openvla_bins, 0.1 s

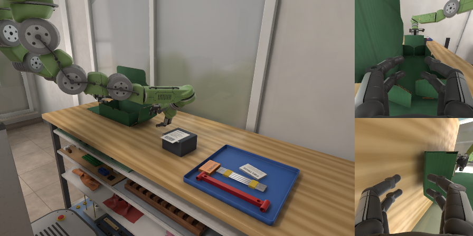R -110 3 1206, -60 44 66, -51 -86 11, 55, tips 19 -35 146, 18 36 146, -18 35 147, -18 -35 146. L -434 -127 1442, 78 33 -53, -62 28 -73, 42, tips 19 30 146, 18 -29 146, -18 -27 146, -18 24 145. Base. Camera 508, 3 -93 -36

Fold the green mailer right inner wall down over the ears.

128 128 128 128 128 128 111 128 128 128 128 128 128 128 128 128 128 128 128 128 128 128 128 128 128 95 128 128 128 128 128 128 128 128 128 128 129 128 128 128 128
